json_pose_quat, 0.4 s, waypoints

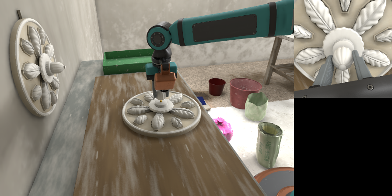R 672 -206 98, 1 -1 -100, -99 -11 -1, 37. Camera 700 495 488, 3 -86 -50, -100 -2 -4
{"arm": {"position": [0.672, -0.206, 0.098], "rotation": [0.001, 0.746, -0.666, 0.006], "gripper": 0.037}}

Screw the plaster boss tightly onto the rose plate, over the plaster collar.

{"arm": {"position": [0.671, -0.205, 0.095], "rotation": [0.001, 0.748, -0.664, 0.005], "gripper": 0.027}}
